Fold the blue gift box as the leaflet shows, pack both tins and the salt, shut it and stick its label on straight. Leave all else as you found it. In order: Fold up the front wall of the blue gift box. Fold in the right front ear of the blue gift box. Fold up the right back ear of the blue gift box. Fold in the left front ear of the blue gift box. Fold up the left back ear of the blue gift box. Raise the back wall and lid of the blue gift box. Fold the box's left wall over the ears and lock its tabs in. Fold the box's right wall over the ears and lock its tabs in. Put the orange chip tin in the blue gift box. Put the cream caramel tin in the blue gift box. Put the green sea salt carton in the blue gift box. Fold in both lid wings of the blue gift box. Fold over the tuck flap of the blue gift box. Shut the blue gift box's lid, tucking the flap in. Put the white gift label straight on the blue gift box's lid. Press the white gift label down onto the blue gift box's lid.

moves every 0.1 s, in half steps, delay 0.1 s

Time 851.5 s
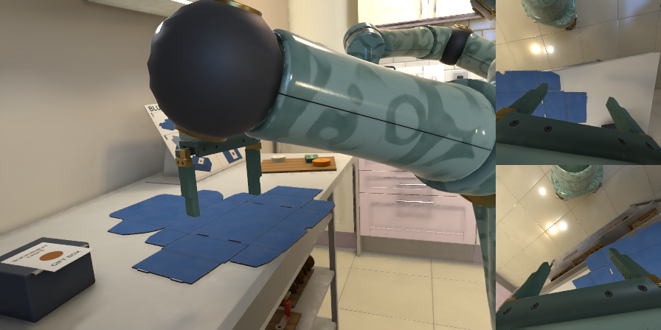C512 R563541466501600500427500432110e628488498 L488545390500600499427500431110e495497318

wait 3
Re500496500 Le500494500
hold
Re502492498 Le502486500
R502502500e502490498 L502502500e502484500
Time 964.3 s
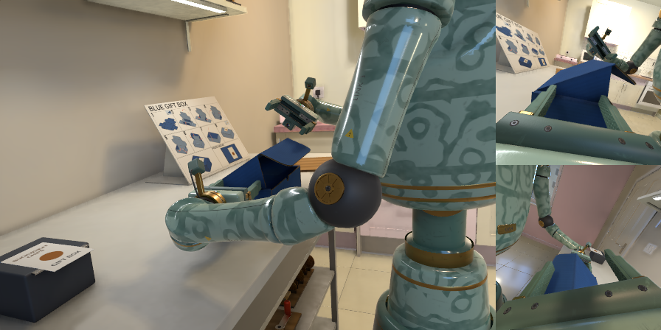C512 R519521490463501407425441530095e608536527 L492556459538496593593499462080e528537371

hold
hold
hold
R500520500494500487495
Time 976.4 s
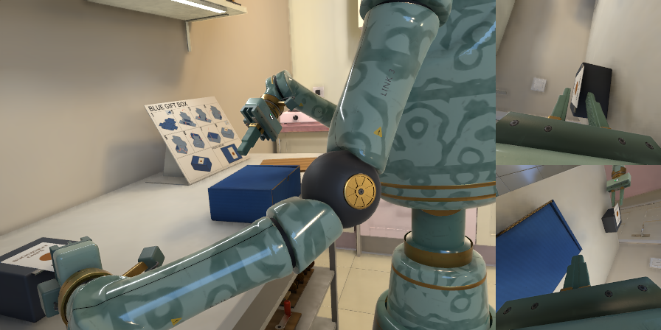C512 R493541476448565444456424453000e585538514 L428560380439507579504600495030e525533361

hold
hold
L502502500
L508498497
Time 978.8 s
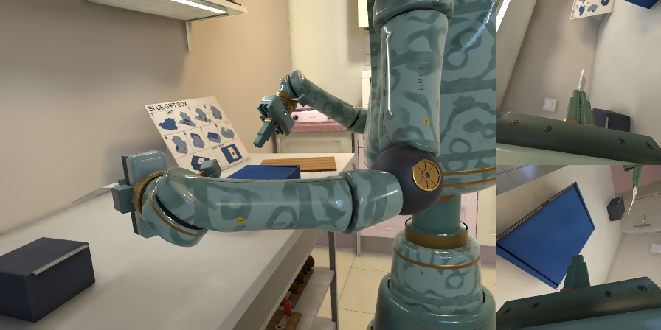C512 R505541505445565447454424455000e600538539 L449537406443507582504600494000e551535380

B500487496
hold
hold
hold
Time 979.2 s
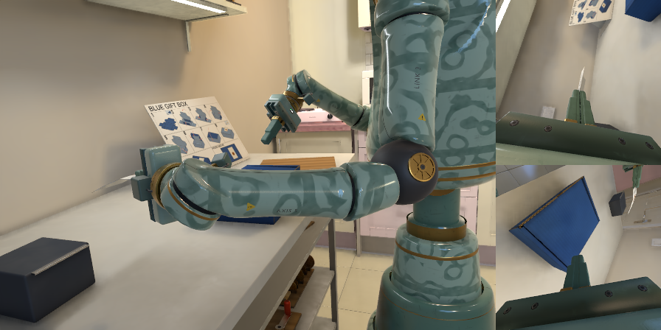C512 R507541510445565447453424456000e602538542 L451537411444507582504600494000e552535383

hold
hold
hold
hold
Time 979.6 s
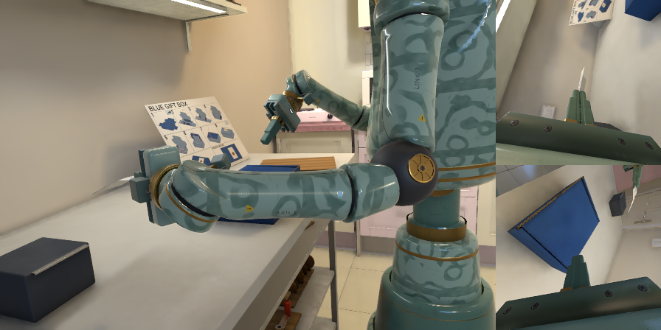C512 R507541510445565447453424456000e602538542 L451537411444507583504600494000e551535383

Le503496488
Le508482459
Le511468436
Le508460431
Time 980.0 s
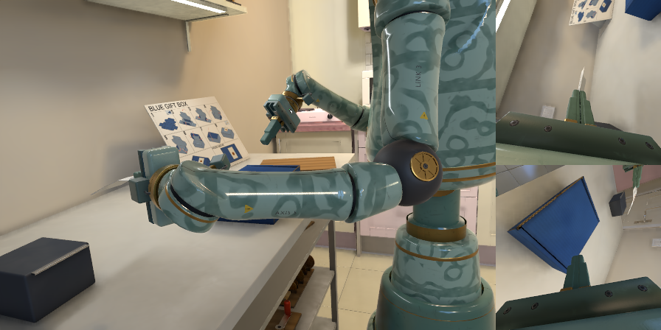C512 R507541510445565447453424456000e602538542 L451537411444507583504600494000e553532375

Le503458435
L507500507e506462445
L532502539e531482472
L560504568498498498500e556504496
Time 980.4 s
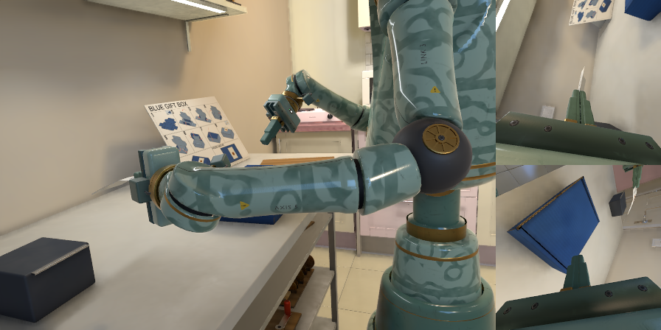C512 R507541510445565448453424456000e602538542 L451537412444507583504600494000e553525365

L573504580e565512507
L573504580498498498500
L569504581
L569504581500498500500
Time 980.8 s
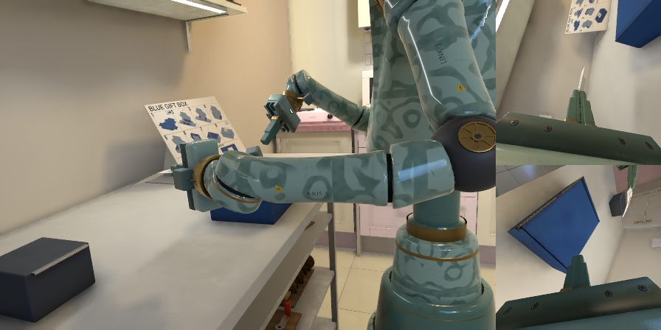C512 R507541510445565447453424456000e602538542 L467539430443509581506600492000e569526366

L571504581500498498500
L571506581498498498500
L569506581
L569506581498500498500e518498502
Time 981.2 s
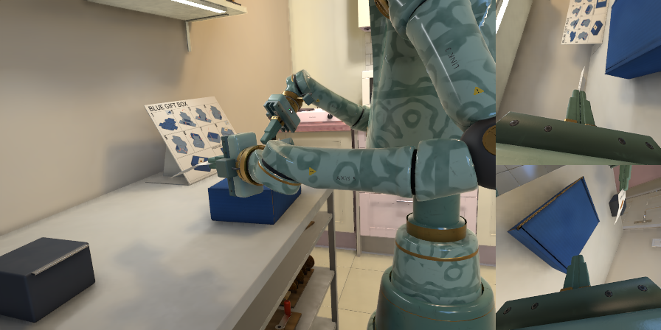C512 R507541510445565448453424456000e602538542 L481540446441510580506599492000e576527367

L571506581498500498500e533510527
L571504581498498498500e568528573
L571504581e588530601
L569504581496498500500
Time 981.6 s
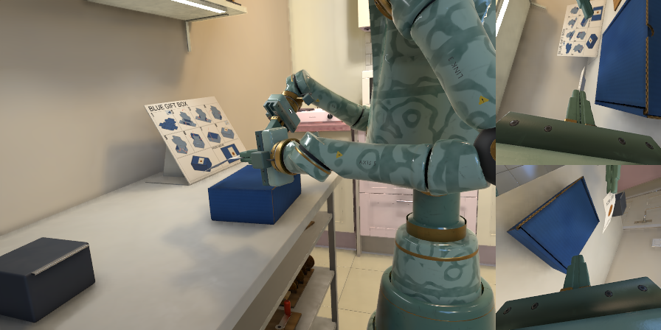C512 R507541510445565448453424455000e602538542 L498541465440512579508599491000e591531381

R500498498 L569506581
R498496496500502500500 L562504572498500498500
L537502542e532494537
L511502513
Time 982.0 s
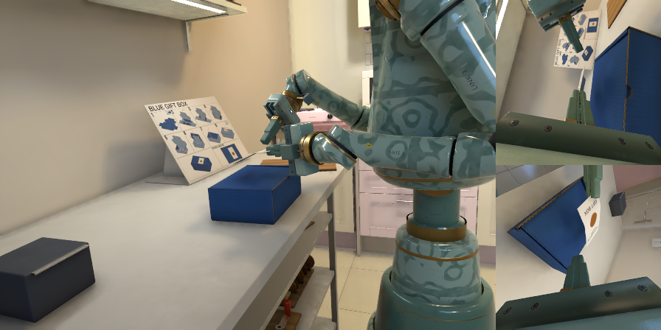C512 R507540509444565448453424456000e602538542 L512542481439514578509599489000e604530397

hold
L500500498
hold
hold
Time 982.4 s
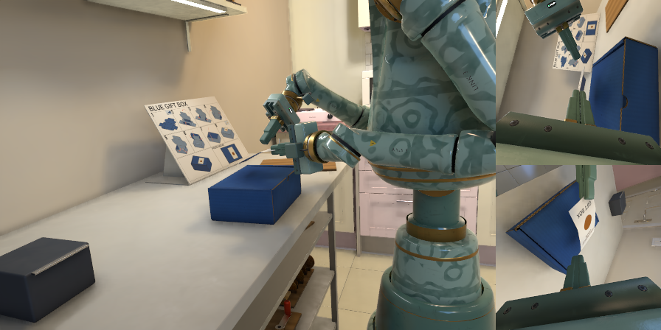C512 R507540509444565448453424456000e602538542 L513542482439514578509599489000e604531396

hold
hold
hold
R483512476 L498526500
R465526454 L496552500500498500500
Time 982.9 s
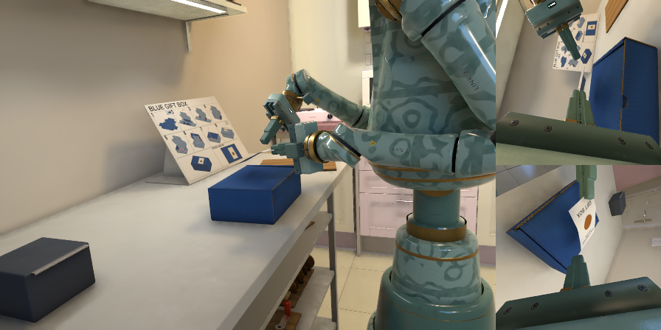C512 R507541509444565448453424456000e601538540 L513543482439514578509599489000e602531395

R456530445 L496550496
R458530444 L500536496
R460530446 L502528500
R462532452e477496454 L502526502
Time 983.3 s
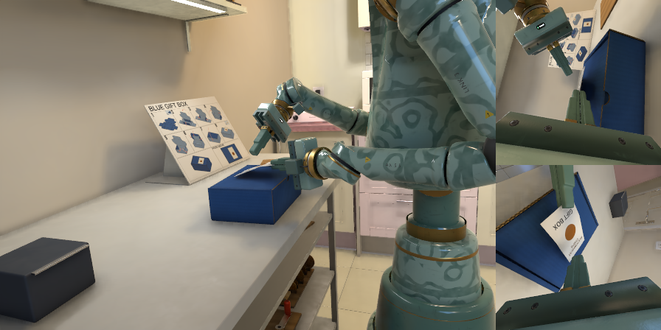C512 R498547498444565448453424456000e596538533 L512552482439514578509599489000e596532389

R477532470 L500516500
R493532489
R502532500
R502530502 L500498500500500500512
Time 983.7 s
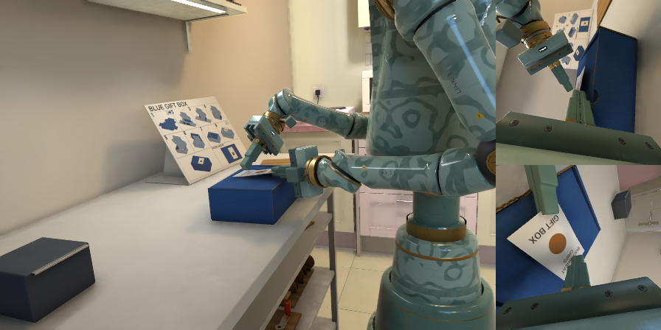C512 R493554491444565448453424456000e593538527 L512555482439514578509599489000e592533386

R500520502 L500492500
L500490498
hold
R500516502502500498510 L502496498
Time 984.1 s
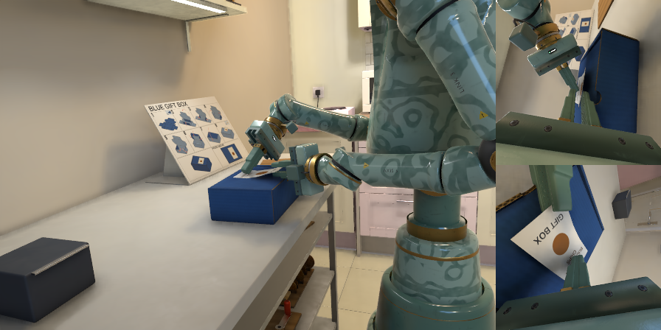C512 R493556492443563447454423457000e594538527 L513554482439514578509599489012e594533387

R500516500502500498506 L512492481
R504524504 L519488456
L507484435
R502516502 L485480421
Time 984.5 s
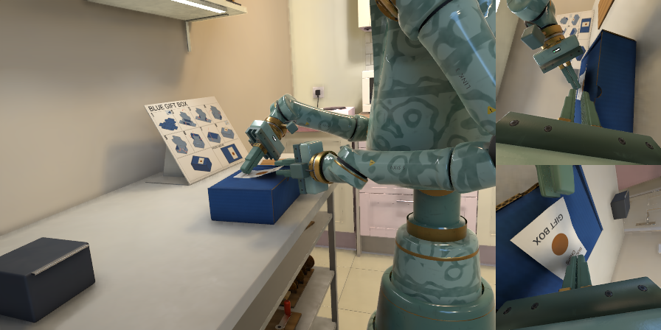C512 R493555491442562447455422457001e594538527 L516552475439514578509599489012e593527376

R504504502 L470480415
R510492499 L464478411500500500513
R533488488 L462476408
R554492478 L462476408500498500519
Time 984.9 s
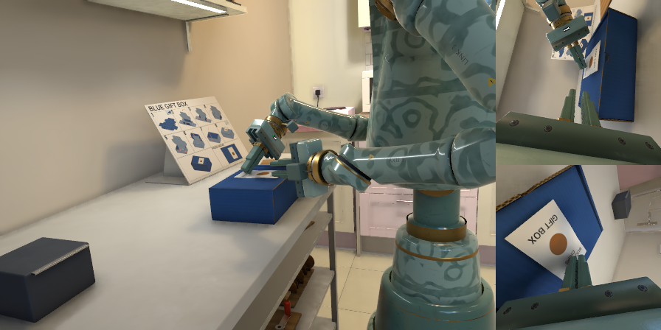C512 R494555491443564448454423457002e595539527 L510548458439514578509599489021e582518359

R544514481 L464476407
R519532492 L466476415
R504526500 L476486450500500502500
R502518502502500496500 L488496483
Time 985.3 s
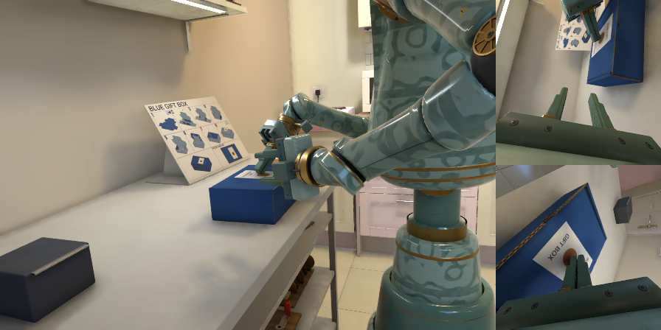C512 R502556488443563447454422457001e603541526 L502542437439515578509599489040e561493341

R504504500
R510490497
R533486486
R554490478
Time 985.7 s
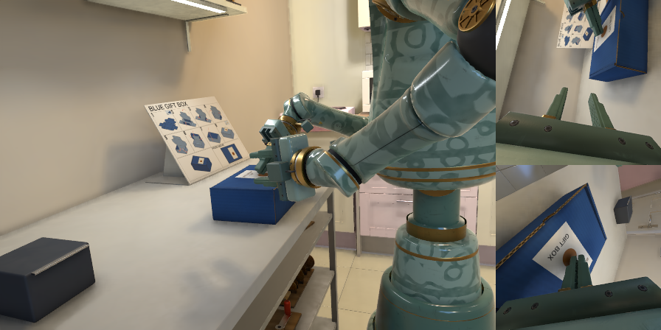C512 R503554488444564448453423456002e604541525 L501542437439514578509599489040e561493341

R542512483
R519532494
R504526500
R502514502
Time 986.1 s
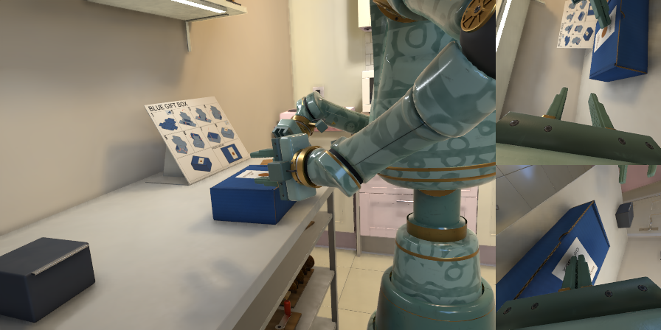C512 R511556485443563448454422457001e611542524 L501542437439514578509599489040e561493341

R503480506
R506444517502500496527
R513430545e487498524
R524446572500500500531
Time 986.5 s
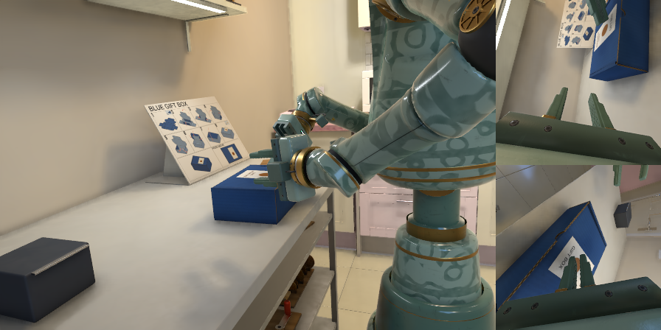C512 R512548487444564448453423457028e609542527 L501542437439514578509599489040e561493341

R528458585
R528460591500498500526
R528460593
R528464587500500500500e518482568
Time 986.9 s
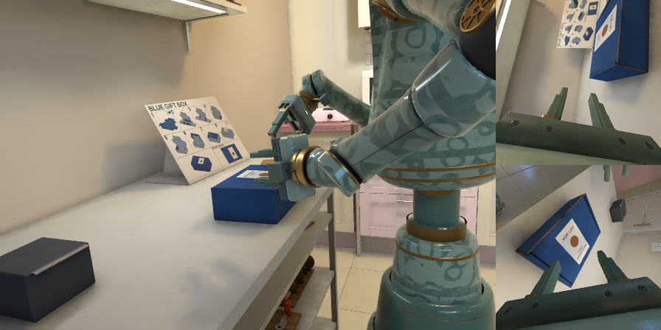C512 R518539506444564448453423456080e612540542 L501542437439514578509599489040e561493341

R518478554
R506492517
hold
L500500500
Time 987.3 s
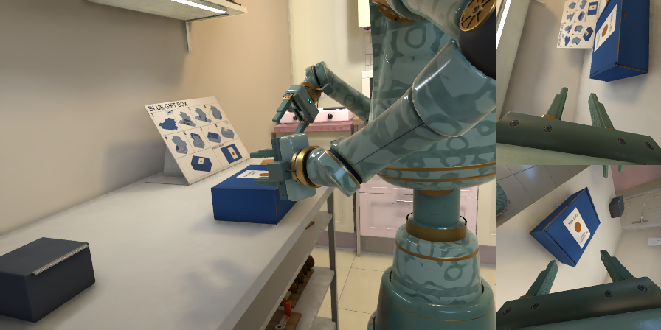C512 R521536515444564448453423457080e613538547 L501542437439514578509599489040e561493341

hold
hold
hold
hold
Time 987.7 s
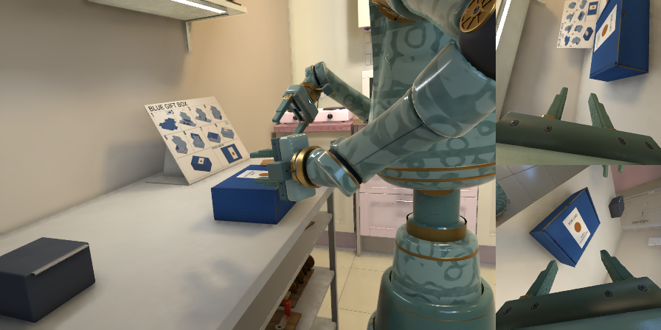C512 R521536515444564448453423457080e613538547 L501542437439514578509599489040e561493341

hold
hold
hold
hold
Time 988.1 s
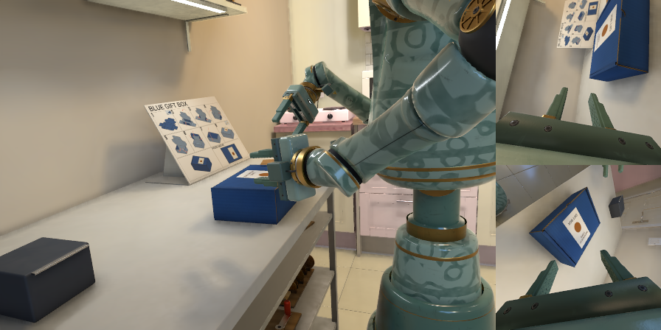C512 R521536515444564448453423457080e613538547 L501542437439514578509599489040e561493341

hold
hold
hold
hold
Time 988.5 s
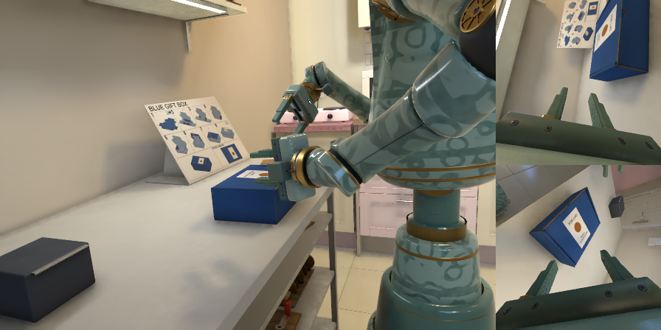C512 R521536515444564448453423457080e613538547 L501542437439514578509599489040e561493341

done
